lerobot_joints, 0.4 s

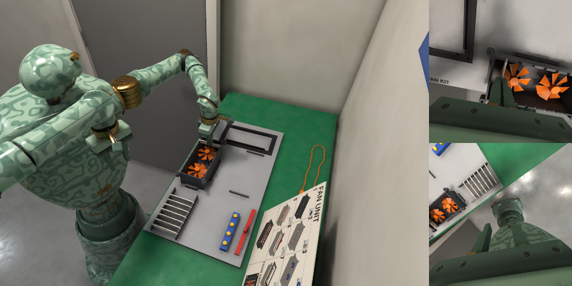R joints 132 9 -86 108 -91 107 -111, 312 30 293, 0 1 -100, -4 -100 -1, 40. L joints 100 97 -98 130 -126 103 20, 324 422 83, 0 0 -100, 32 -95 0, 2. Torso joints 294. Camera 887 -198 918, -46 53 -71, 76 65 -1
{"right_j1.pos": 131.7, "right_j2.pos": 8.7, "right_j3.pos": -85.6, "right_j4.pos": 108.3, "right_j5.pos": -90.7, "right_j6.pos": 106.6, "right_j7.pos": -111.0, "right_grip.pos": 36, "left_j1.pos": 100.4, "left_j2.pos": 96.8, "left_j3.pos": -97.9, "left_j4.pos": 129.9, "left_j5.pos": -126.3, "left_j6.pos": 102.8, "left_j7.pos": 19.9, "left_grip.pos": 2, "t1.pos": 293.7}

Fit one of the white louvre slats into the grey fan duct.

{"right_j1.pos": 131.7, "right_j2.pos": 8.7, "right_j3.pos": -85.6, "right_j4.pos": 108.3, "right_j5.pos": -90.7, "right_j6.pos": 106.6, "right_j7.pos": -111.0, "right_grip.pos": 36, "left_j1.pos": 100.4, "left_j2.pos": 96.7, "left_j3.pos": -97.9, "left_j4.pos": 129.8, "left_j5.pos": -126.3, "left_j6.pos": 102.7, "left_j7.pos": 19.9, "left_grip.pos": 12, "t1.pos": 293.7}
